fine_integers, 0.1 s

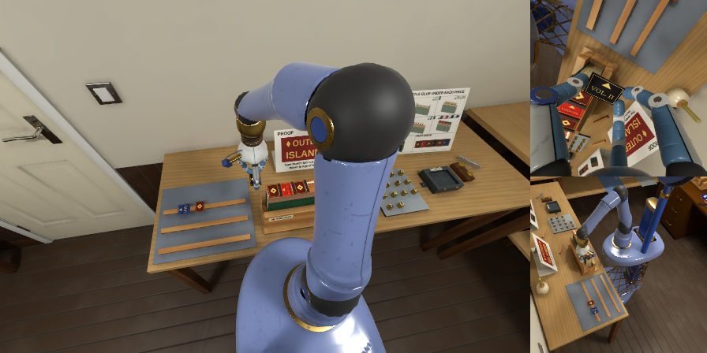R 431 100 1045, 0 0 -100, 100 -2 0, 39, tips 0 -55 147, 12 8 147, -12 8 147. Base. Head -10 54. Camera 12 138 1596, 58 -10 -81, -18 -98 0
43057,10021,104471,-22359,-22025,-37,3932,0,-5505,14659,1154,774,14664,-1187,750,14668,0,0,0,-1762,9410

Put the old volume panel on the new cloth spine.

42549,7169,104649,-22379,-22017,33,2440,0,-5114,14662,1097,495,14597,-1110,479,14586,15,-2,0,-1754,9408
